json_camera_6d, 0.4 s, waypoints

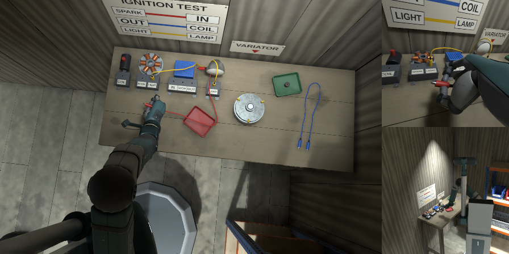R -158 -82 1183, -36 -23 90, 66 -75 7, 0, tips 17 35 106, 23 55 107, 6 44 63. Base. Camera 1222, -1 -17 -98
{"arm": {"position": [-0.158, -0.082, 1.183], "rotation": [-0.660, -0.619, -0.426, 0.657, -0.751, 0.073], "gripper": 0.000, "thumb": [0.017, 0.035, 0.106], "index": [0.023, 0.055, 0.107], "middle": [0.006, 0.044, 0.063]}, "base": [0.000, 0.000, 0.000]}

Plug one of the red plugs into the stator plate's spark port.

{"arm": {"position": [-0.165, -0.122, 1.117], "rotation": [-0.900, -0.360, -0.247, 0.395, -0.913, -0.107], "gripper": 0.000, "thumb": [0.020, 0.047, 0.099], "index": [0.021, 0.045, 0.101], "middle": [0.007, 0.044, 0.063]}, "base": [0.000, 0.000, 0.000]}
